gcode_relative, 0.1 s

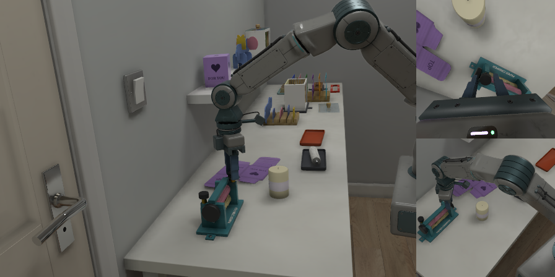R 581 230 105, 0 1 -100, -67 74 0, 35. Base. Camera 122 1201 543, 46 -84 -30, -89 -45 -8

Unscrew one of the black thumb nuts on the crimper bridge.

G91 G1 X0.0 Y0.0 Z0.0 A0.1 B0.0 C-3.5 S0.0
